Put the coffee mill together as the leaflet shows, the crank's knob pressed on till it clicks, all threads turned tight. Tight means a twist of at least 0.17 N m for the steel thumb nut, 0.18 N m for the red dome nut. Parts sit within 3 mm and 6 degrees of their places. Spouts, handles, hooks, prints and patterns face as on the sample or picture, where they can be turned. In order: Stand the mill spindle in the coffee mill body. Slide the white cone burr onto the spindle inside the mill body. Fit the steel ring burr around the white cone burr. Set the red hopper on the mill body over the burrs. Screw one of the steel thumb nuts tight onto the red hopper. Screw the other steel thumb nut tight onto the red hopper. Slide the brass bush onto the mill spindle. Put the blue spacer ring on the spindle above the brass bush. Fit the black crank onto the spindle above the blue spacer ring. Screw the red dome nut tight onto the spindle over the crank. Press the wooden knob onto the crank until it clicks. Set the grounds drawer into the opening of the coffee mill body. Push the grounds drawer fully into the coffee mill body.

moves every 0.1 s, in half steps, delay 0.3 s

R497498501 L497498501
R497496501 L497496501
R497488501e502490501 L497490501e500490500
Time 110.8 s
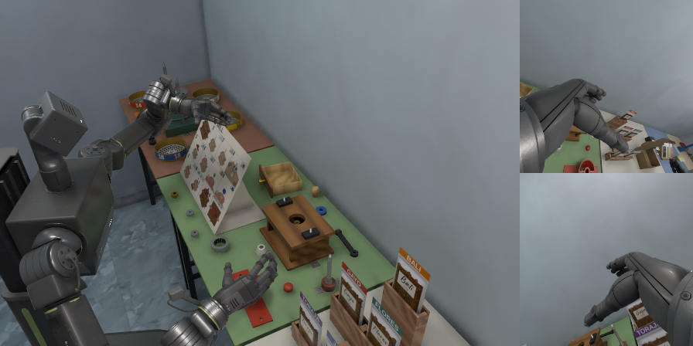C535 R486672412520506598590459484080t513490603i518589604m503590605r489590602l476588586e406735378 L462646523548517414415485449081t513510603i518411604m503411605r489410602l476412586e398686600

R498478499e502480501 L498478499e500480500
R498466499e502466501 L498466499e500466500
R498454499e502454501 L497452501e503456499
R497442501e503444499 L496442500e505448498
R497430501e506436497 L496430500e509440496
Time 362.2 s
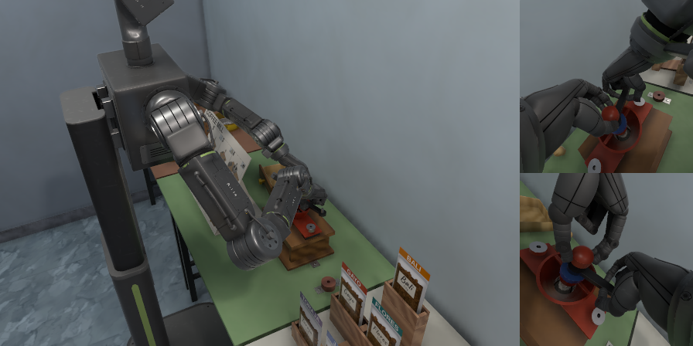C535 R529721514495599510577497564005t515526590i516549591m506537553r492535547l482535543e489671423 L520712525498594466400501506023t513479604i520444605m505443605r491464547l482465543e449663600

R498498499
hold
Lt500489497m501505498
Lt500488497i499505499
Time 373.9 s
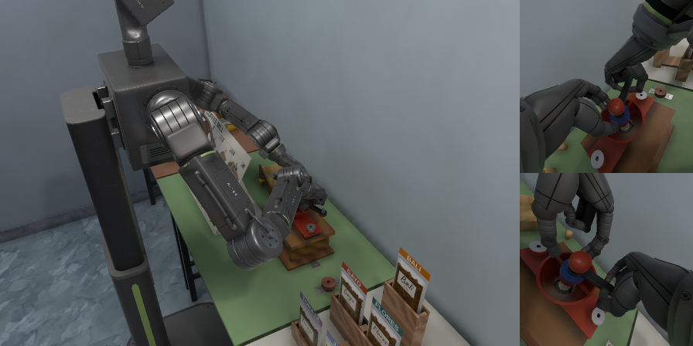C535 R529721514495600509577498564005t514526590i515549592m506537553r491536547l482535543e489671423 L518714527499594466400501505031t512481604i520434606m505439605r491466555l482467550e446664602

L535498500i500503500m501506499
L533498528i500499500m500503499
L518498547m499500500e502478523
L500498552m500499500
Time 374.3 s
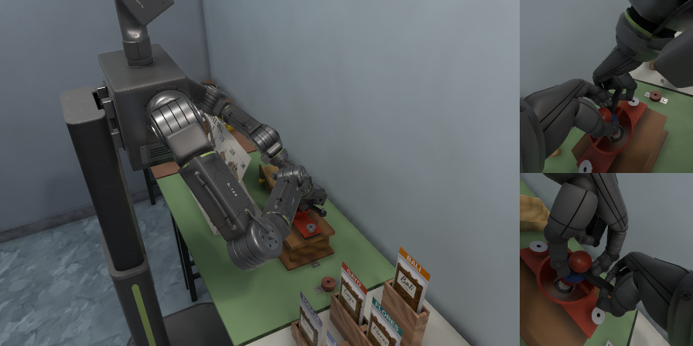C535 R529721514496600509577498564005t514526590i515549592m506537553r491536547l482535543e489671423 L520714521499594466400501506029t512481604i520442605m505439605r491466555l482467550e449666597

L494498544
Lt495493499
Lt497494499
Lt499498500
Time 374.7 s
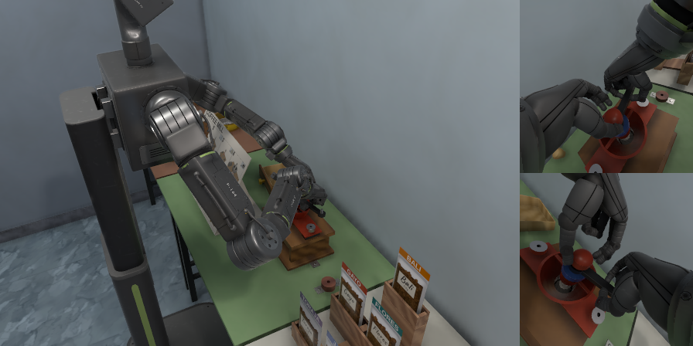C535 R529721514495600509577498564005t515526591i515549592m506537553r491536547l482535543e489671423 L523714526499594466400501506034t515487605i520440605m505440605r491466555l482467550e450664599

L496498501t501500500
Rt501507497
L493500502
L480500503
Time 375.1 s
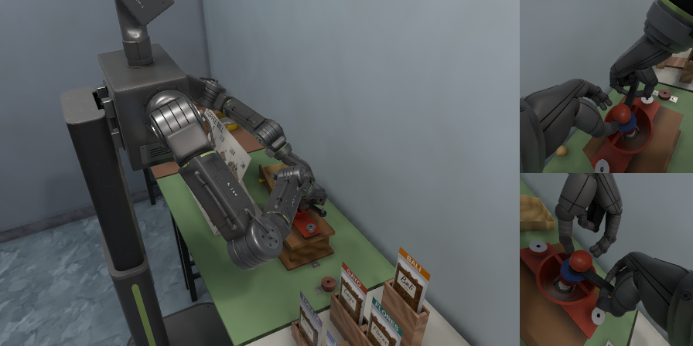C535 R529721514495600509577498564005t514526590i515549592m506537553r491536547l482535543e489671423 L523714529499594466400501506028t511481604i520440605m506440605r491466555l482467550e449663601

L466500501
L460500486
L463498469
L478498452
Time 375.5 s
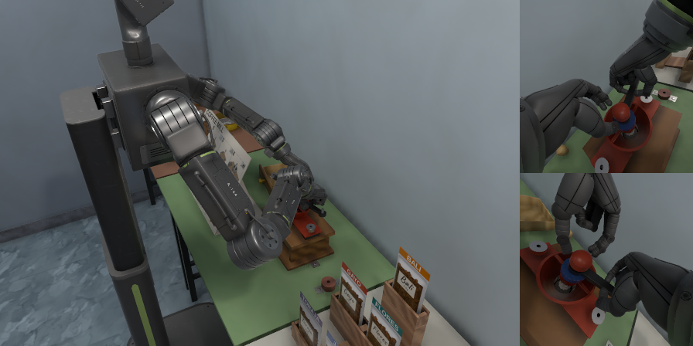C535 R529721514495600509577498564005t514526590i515549592m506537553r491536547l482535543e489671423 L521714529499594466400501506029t513481604i520440605m506440605r491466555l482467550e448663601

L497500445
L515500454i501509500
L529498471i500509500
L535498500i500503500m500505499e528484489
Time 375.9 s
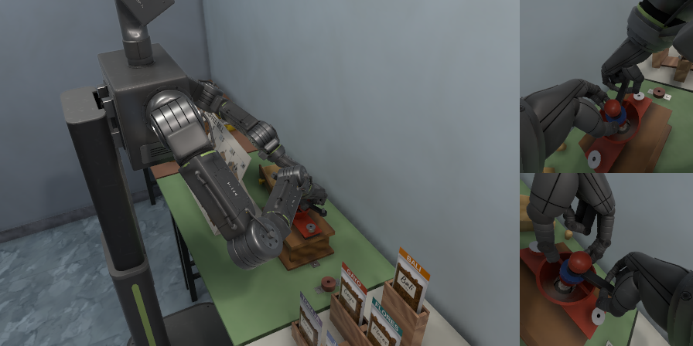C535 R529721514495600509577498564005t514526590i515549592m506537553r491536547l482535543e489671423 L518714525499594466400501505034t513481604i520432605m505437605r491466555l482467550e446665601

L535498529i500499500
L518500547i500498500m500501500
L497498553
L476498545t496496500m500499501
